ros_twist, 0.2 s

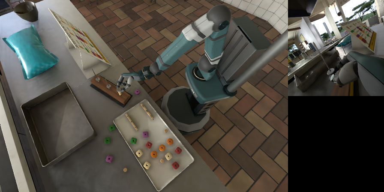R 633 66 106, 69 62 -36, 67 -74 0, 2, tips 16 35 124, 16 59 125, 7 45 63. Camera 583 477 810, -9 -43 -90, -97 23 -1

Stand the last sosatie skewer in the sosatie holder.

twist: {linear: {x: 0.001, y: -0.005, z: -0.008}, angular: {x: -0.02, y: 0.00, z: 0.00}}
gripper: {position: 0.000}
thumb: {thumb_x: 0.000, thumb_y: 0.000, thumb_z: 0.000}
index: {index_x: 0.000, index_y: 0.000, index_z: 0.000}
middle: {middle_x: 0.000, middle_y: 0.000, middle_z: 0.000}
